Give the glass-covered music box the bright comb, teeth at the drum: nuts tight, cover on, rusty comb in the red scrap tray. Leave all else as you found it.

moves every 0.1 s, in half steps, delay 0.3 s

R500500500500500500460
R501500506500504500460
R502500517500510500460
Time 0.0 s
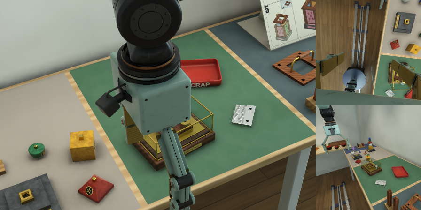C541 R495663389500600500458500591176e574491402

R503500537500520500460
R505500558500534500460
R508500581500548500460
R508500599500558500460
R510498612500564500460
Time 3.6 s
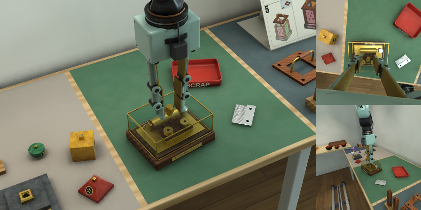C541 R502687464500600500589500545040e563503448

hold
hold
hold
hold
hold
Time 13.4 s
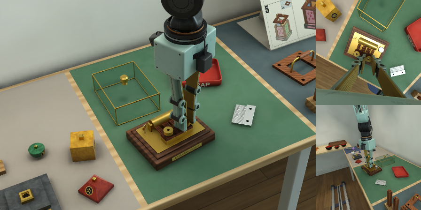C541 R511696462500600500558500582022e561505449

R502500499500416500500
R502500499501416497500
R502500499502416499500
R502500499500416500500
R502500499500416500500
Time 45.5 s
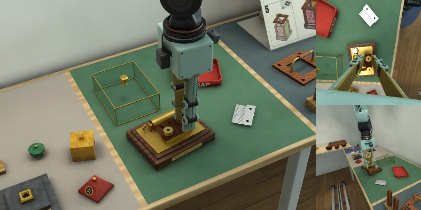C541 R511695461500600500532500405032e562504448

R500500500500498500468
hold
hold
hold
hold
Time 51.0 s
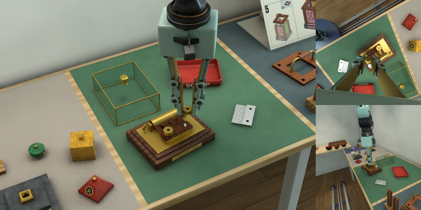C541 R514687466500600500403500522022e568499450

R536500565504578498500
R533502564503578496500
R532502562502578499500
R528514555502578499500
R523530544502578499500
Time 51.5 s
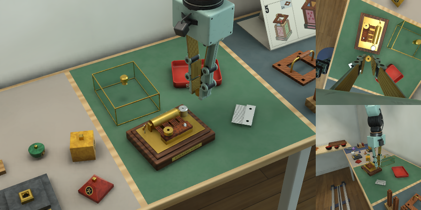C541 R523688482499600499442500581022e573498462

R514554527504578498500
R507568514504576498500
R502570504502566499500
R500560500500552500500
R499542498501538502500
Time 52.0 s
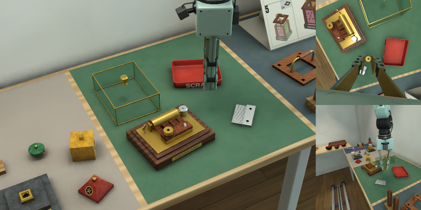C541 R530694495500600499510501599022e573502473

R500530500501526502500
R500518500
R500514500500504500500
hold
R500504500500502500510
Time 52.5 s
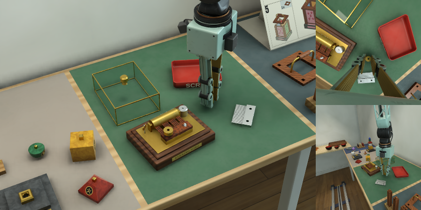C541 R530708496500600500552500585022e565512477

hold
R500504500500500500500
hold
hold
hold
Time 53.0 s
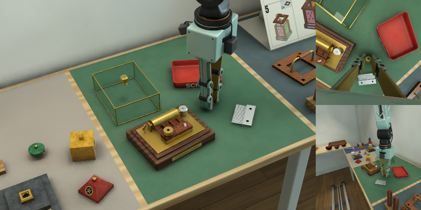C541 R530710496500600500554500584027e564514478

hold
R500490500500506500500
R500476500500514500500
R502452499500528500500
R499434498500540500500
R496414497500554500500
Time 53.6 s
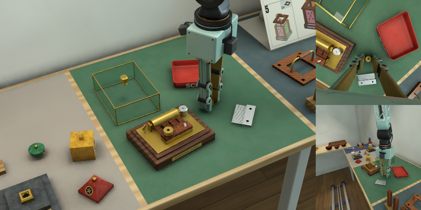C541 R530709496500600500555500583032e564513478

R493408490500566500500
R484424474499572498500
R473448460499572498500
R462476448499572498500
R456490437499570498500
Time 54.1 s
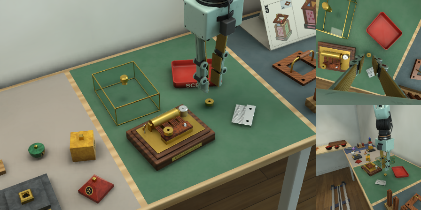C541 R529691495499600501584500554032e575500471

R454500433497570499500
R454502433498570501500
R455500435499570503500
R454502432499570503500
R454502432498570501500
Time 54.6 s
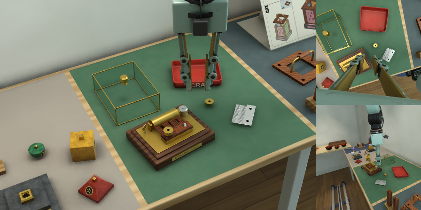C541 R519684481501600501600499491032e574497459

R454500432498570501500
R458502436496568502500
R463506445497564504500
R473514460497554504500
R484524477499542503500
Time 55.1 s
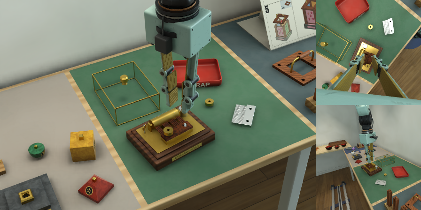C541 R507684463501600501574500433032e567499447

R495528494498530501500
R499524498498520501500
R500514500499512503500
hold
hold
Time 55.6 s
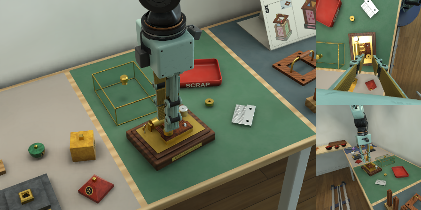C541 R501688454501600501537500407032e561503442

hold
hold
hold
R501508502
R501516502
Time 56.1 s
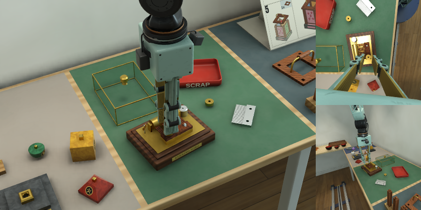C541 R501690454500600500532501405032e561504442

R501522502
R502522499
R500518500
R500512500
hold
hold
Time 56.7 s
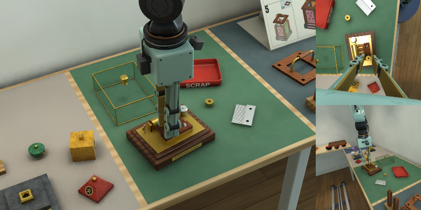C541 R501694455500600500532500405032e558507443

R500500500
R500500500500500500468
hold
hold
hold
hold
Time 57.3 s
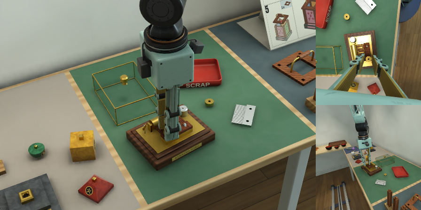C541 R501696455500600500532500405032e557508443

hold
hold
hold
R500500500500478500500
R500500500500454500500
R500500500500434500500
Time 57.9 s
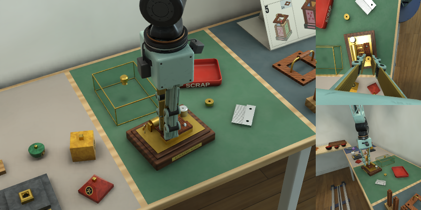C541 R501696455500600500532500405022e557508443

R500500500500424500500
R500500500500418500500
R500500500500418500500
R500500500500418500500
R500500500500416500500
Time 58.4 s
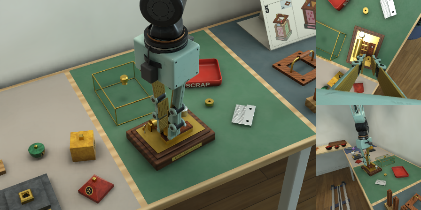C541 R501695455500600500575500433022e557508443

R500500500500416500500
R500500500500418500500
R500500500500418500500
R500500500502418499500
R502500499502416499500
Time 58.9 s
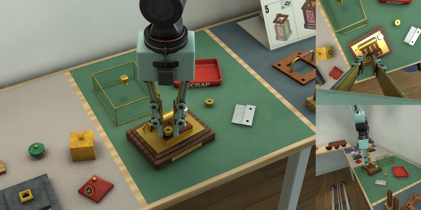C541 R501695455500600500600500504022e558508443

R502500499500416500500
R502500499499416498500
R502500499499418498500
R502500499500418500500
R503500501500418500500
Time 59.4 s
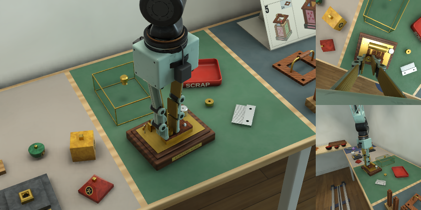C541 R501695455500600500569500572022e558507443

R503500501500416500500
R503500501502416499500
R502500499502418499500
R503500501500418500500
R503500501500418500500
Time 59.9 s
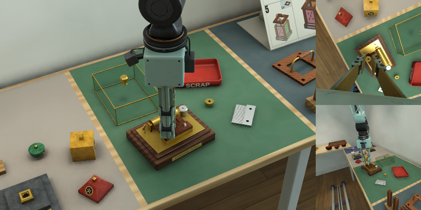C541 R501695455500600500500500600022e557508443

R503500501502416499500
R501502502502416499500
R501502502502416499500
R501502502500418500500
R501502502500418500500
